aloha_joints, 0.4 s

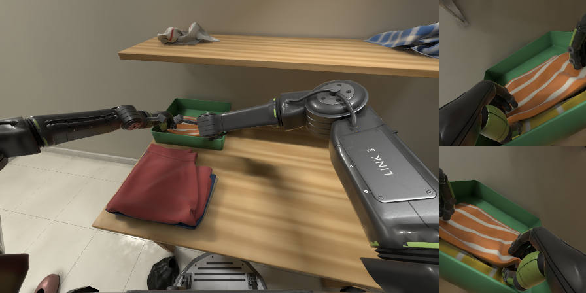R joints 101 4 -117 83 -131 63 -69, 604 54 45, 25 12 -96, 96 -16 23, 28, tips 15 25 124, 21 68 125, 4 68 125, -12 69 122, -28 70 110. L joints 100 49 -116 89 65 -26 53, 631 222 40, 19 -20 -96, -96 17 -22, 27, tips 15 -26 125, 21 -68 126, 4 -68 125, -13 -69 122, -27 -70 109. Torso joints 267. Base. Head 0 46. Camera 104 2 477, 69 0 -72, 0 -100 0
[1.742, 0.847, -2.028, 1.546, 1.127, -0.450, 0.932, 0.29, 0.015, -0.026, 0.125, 0.021, -0.068, 0.126, 0.004, -0.068, 0.125, -0.013, -0.069, 0.122, -0.027, -0.070, 0.109, 1.770, 0.064, -2.034, 1.445, -2.291, 1.097, -1.202, 0.29, 0.015, 0.025, 0.124, 0.021, 0.068, 0.125, 0.004, 0.068, 0.125, -0.012, 0.069, 0.122, -0.028, 0.070, 0.110, 0.267, 0.000, 0.000, 0.000, -0.001, 0.800]

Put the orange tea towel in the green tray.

[1.758, 0.859, -2.027, 1.560, 1.143, -0.459, 0.918, 0.29, 0.015, -0.025, 0.125, 0.021, -0.068, 0.126, 0.004, -0.069, 0.125, -0.013, -0.069, 0.122, -0.028, -0.069, 0.110, 1.785, 0.076, -2.029, 1.467, -2.283, 1.106, -1.203, 0.29, 0.014, 0.026, 0.124, 0.021, 0.068, 0.125, 0.004, 0.068, 0.125, -0.012, 0.069, 0.122, -0.028, 0.070, 0.110, 0.267, 0.000, 0.000, 0.000, -0.001, 0.801]
